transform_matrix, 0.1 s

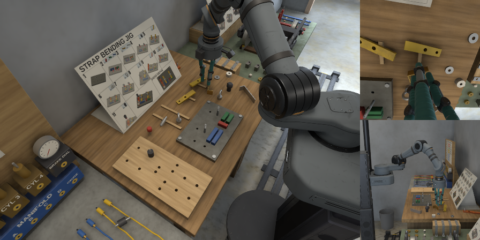R 490 -295 55, 0 1 -100, 60 -80 -1, 26. Base. Camera 298 487 741, 25 -58 -77, -93 -37 -2
matrix: 0.802 0.597 -0.004 0.490 0.597 -0.802 0.007 -0.295 0.001 -0.008 -1.000 0.055; gripper: 0.026
base: 0.000 0.000 0.000

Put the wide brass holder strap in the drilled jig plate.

matrix: 0.800 0.601 -0.004 0.486 0.601 -0.800 0.007 -0.295 0.001 -0.008 -1.000 0.051
